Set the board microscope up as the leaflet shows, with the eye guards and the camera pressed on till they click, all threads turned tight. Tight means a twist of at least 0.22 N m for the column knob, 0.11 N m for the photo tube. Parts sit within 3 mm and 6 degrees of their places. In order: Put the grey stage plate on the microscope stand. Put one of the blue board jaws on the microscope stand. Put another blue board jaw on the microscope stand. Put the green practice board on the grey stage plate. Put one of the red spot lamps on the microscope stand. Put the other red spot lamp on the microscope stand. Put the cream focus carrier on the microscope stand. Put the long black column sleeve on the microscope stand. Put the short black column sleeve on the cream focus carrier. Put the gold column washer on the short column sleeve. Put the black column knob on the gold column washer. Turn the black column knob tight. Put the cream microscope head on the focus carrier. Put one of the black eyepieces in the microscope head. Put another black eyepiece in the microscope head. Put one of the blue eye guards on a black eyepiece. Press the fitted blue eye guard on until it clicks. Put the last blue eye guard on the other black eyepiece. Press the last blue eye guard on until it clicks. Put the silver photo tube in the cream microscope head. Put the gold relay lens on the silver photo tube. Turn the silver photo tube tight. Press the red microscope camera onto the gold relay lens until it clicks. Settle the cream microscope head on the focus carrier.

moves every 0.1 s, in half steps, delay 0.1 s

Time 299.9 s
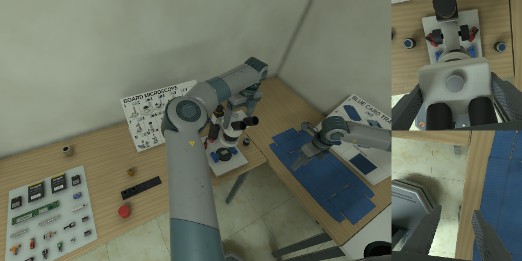C550 R631688358500600500590500544053e710619327 L555657391501600501589499545104e497588326

L498502496
L500502496
L498502494
L498502494
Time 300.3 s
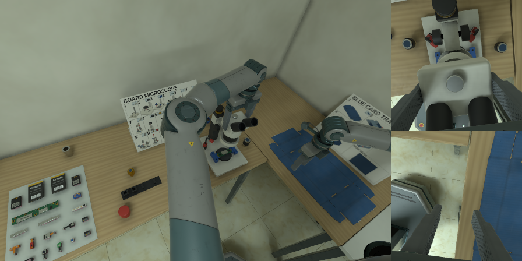C550 R631688358500600500590500544053e710619327 L555659391501600501589499545104e497589326

L498502494
L500502496
L500502496
L500502496
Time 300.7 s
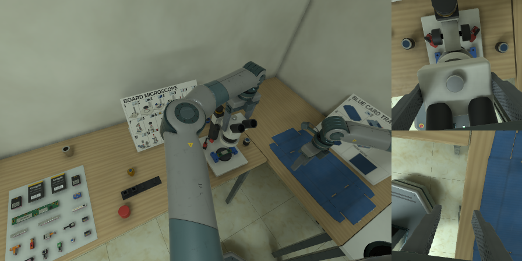C550 R631688358500600500590500544053e710619327 L555661391501600501589499545104e497590326

L498502496
L498502496
L498504496
L498504496
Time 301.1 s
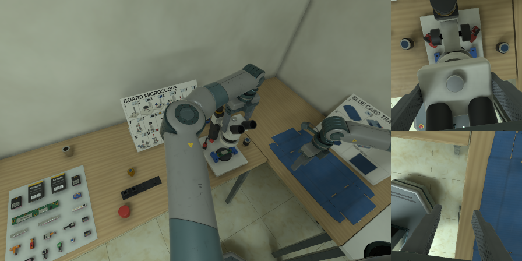C550 R631688358500600500590500544053e710619327 L555663391501600501589499545104e496591327

L498504494
L498502494e510502504
L500502496
L500502496
